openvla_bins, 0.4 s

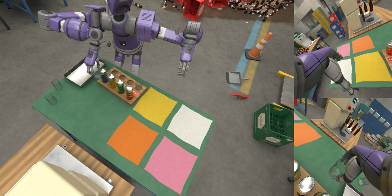R -339 -182 1024, -7 53 84, -40 76 -51, 45, tips 15 15 124, 24 75 125, 6 73 125, -10 42 56. L 206 -193 957, -6 53 85, 18 -83 53, 96, tips 15 12 123, 21 -106 124, 4 -106 125, -13 -107 122. Base. Camera 1035, 6 -53 -85

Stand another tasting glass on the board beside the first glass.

189 112 142 128 130 132 79 128 128 128 128 128 128 128 128 128 128 128 128 128 128 128 128 128 128 255 128 128 128 128 128 128 128 128 128 128 128 128 128 128 128
